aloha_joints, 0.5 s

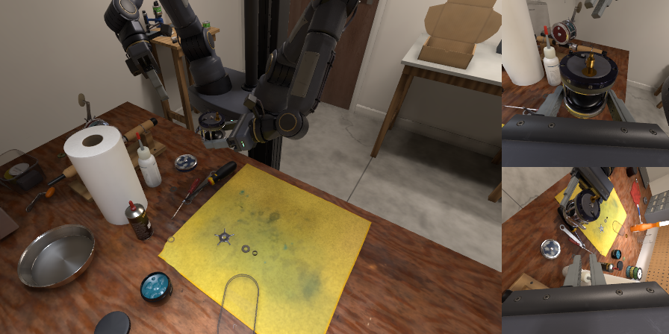R joints -28 25 -3 94 27 42 43, 483 67 229, 21 68 -70, 52 53 67, 13. L joints 33 24 5 110 55 66 43, 445 199 127, 30 -89 -34, -95 -32 0, 69. Torso joints 529. Base. Camera 898 632 594, -60 -41 -69, -56 83 0
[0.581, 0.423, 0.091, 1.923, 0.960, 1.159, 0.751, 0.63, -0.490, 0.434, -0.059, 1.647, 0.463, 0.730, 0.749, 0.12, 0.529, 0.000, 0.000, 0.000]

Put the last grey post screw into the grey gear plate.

[0.581, 0.423, 0.091, 1.923, 0.961, 1.161, 0.751, 0.54, -0.604, 0.514, -0.091, 1.470, 0.092, 0.944, 0.545, 0.12, 0.529, 0.000, 0.000, 0.000]
